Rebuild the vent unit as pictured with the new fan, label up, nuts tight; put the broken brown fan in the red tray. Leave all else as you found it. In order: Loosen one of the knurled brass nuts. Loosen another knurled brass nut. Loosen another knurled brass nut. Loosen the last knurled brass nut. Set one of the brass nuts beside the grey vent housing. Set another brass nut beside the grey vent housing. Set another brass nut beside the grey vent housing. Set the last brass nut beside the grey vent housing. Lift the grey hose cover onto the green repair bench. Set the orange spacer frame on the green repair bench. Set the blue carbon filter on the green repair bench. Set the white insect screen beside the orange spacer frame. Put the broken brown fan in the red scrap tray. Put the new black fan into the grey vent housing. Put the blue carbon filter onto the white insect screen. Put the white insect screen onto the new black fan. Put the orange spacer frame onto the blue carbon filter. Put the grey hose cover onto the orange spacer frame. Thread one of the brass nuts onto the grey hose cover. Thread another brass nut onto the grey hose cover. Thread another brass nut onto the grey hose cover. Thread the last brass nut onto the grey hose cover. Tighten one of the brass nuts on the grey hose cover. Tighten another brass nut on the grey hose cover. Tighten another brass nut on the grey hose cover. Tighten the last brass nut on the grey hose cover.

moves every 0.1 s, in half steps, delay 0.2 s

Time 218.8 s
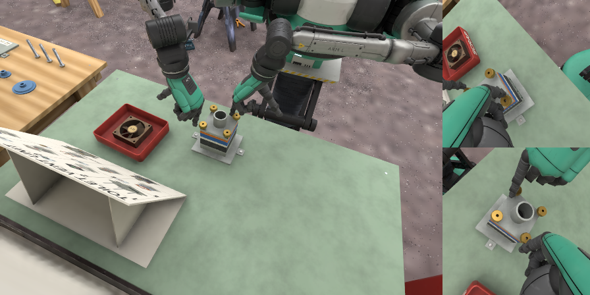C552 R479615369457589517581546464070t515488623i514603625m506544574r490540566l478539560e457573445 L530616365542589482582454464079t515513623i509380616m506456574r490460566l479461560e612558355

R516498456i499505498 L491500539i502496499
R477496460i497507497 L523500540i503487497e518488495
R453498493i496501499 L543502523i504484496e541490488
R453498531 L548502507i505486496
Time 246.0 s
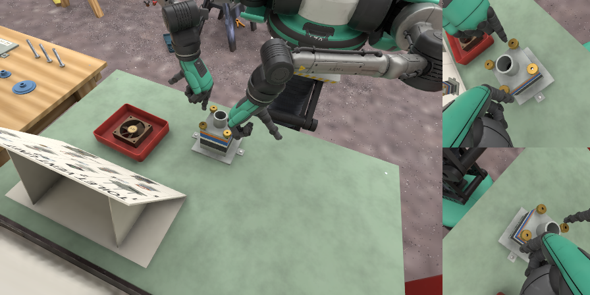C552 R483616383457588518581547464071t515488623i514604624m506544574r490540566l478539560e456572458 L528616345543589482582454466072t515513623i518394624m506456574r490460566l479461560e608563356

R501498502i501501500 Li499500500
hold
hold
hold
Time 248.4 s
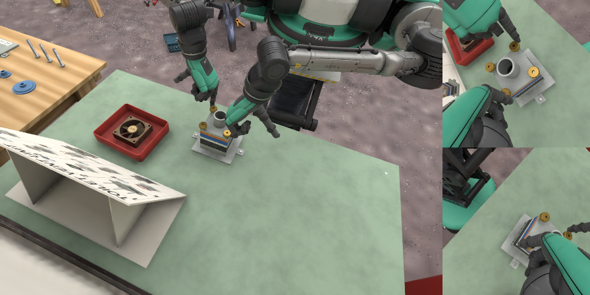C552 R489616386457588518581547466073t515488623i517608623m506544574r490540566l478539560e456572459 L525616345544588482581453466072t515512623i515395624m506456574r490460566l479461560e604562357

R516498456 L486500543
R482496453i492513494 L525500535i501503501
R459496474i490514493 L547500500i501507503
R453498500i486513493 L546502467
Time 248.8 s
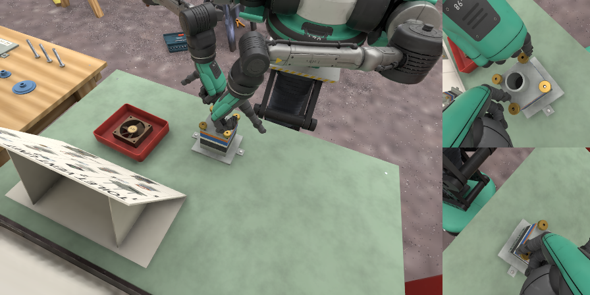C552 R491616383457588519582547468069t515488623i522601626m506544574r490540566l478539560e456573451 L521616353543588481581453466075t515513623i515388621m506456574r490460566l479461560e602562358

R477500516i483508494 L511506452i500502501e507500496
R510500520i483500497 L474504457e469498514
R533500499i485497499 L453500493
R537498472i488498498 L455500526i500498499
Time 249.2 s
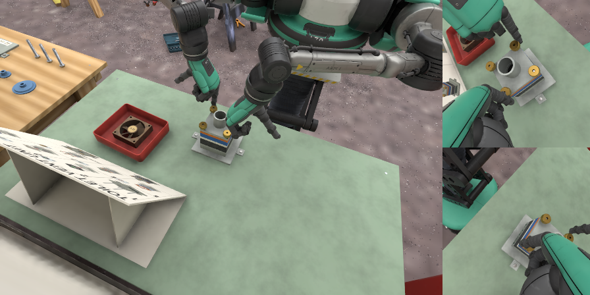C552 R488616386457588518582547467075t515488623i517612621m506544574r490540566l478539560e456572457 L526616346543589482582454466071t515513623i516396624m506456574r490460566l479461560e607562356

R514498452i490503496 L486502543
R479496450i490510494 L523502540i503494498
R450496474i487512493 L547502505i504497500
R436498497i484508494 L546502467
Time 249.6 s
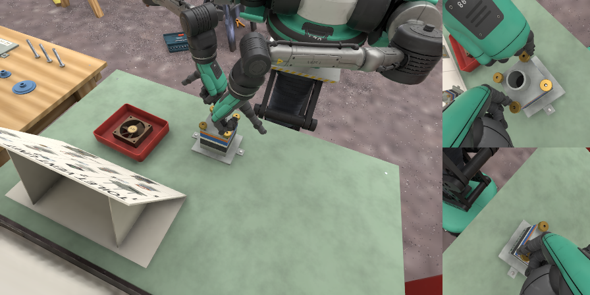C552 R493616383457588519582547468069t515488623i519600626m506544574r490540566l478539560e456573452 L520616352543588482582453466072t515513623i513394623m506456574r490460566l479461560e600562359

R448500500i481501497 L511504452
R467500492i480493500 L474504457
Ri479490501 L451504492i499501500e451496523
Ri481492500 L449502524
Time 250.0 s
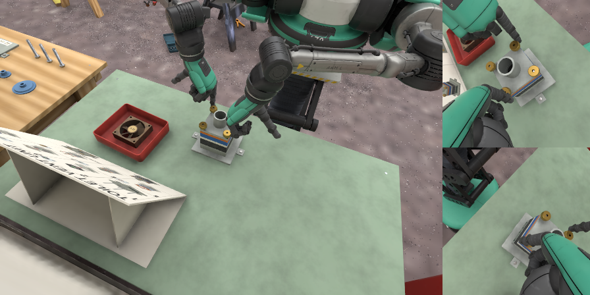C552 R485615385457588518583547469077t515488623i523616620m506544574r490540566l478539560e456572457 L527616347543589482582454466072t515512623i517394624m506456574r490460566l479461560e607563356

Ri501496502 L484500544i500493498
R502498504i504497502 L523498544i501493498
Ri505498501 L548498511
L548500475i501502501
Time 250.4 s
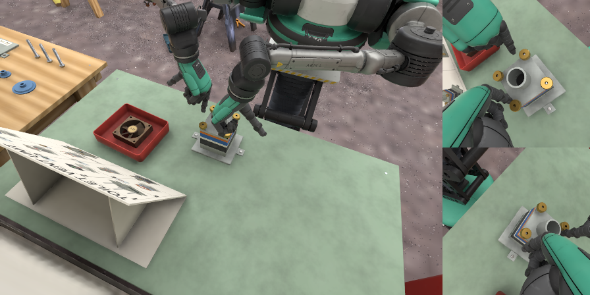C552 R483616383457588518581547465072t515488623i511606623m506544574r490540566l478539560e456572457 L521616352543588482582453466074t515512623i514390622m506456574r490460566l479461560e602562358

L517502455i500506502
L481502454i498509503
L454502481i494508502
L448502513i490500499e456494523
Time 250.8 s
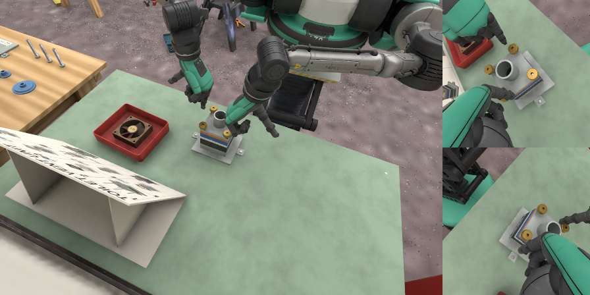C552 R484615383456588518581547464069t515488623i515601625m506544574r490540566l478539560e456572458 L526616347543589482581454463071t515513623i526397625m506456574r490460566l479461560e605563357

L476502541i495491497e488488506
L513498547i495483496
L538498525i499479496
L539498493
